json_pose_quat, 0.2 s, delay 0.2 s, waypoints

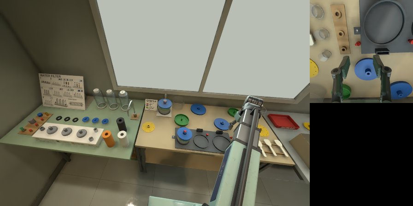R 605 -303 109, -3 0 -100, 0 100 0, 54. Base. Camera 38 181 801, 73 9 -67, 13 -99 0
{"arm": {"position": [0.605, -0.303, 0.109], "rotation": [0.013, 0.001, -1.000, 0.002], "gripper": 0.054}, "base": [0.000, 0.000, 0.000]}

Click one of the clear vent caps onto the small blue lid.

{"arm": {"position": [0.629, -0.411, 0.089], "rotation": [0.003, 0.001, -1.000, 0.001]}}
